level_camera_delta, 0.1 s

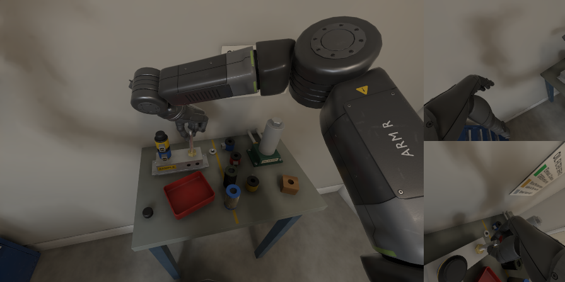R -57 369 401, 0 100 0, 67 0 74, 4, tips 15 34 124, 16 60 126, 6 45 63, -10 43 56, -22 42 50. L -447 121 243, 0 100 0, 21 0 -98, 96, tips 15 12 123, 21 -106 124, 4 -106 125, -13 -107 122, -28 -104 102. Base. Head -12 38. Camera 1309, 2 70 71, 100 -3 0

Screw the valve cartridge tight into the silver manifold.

R500500500500440501503t500498500i500503500m500500500r500500500l500500500 L501500500500500500500 B500500500
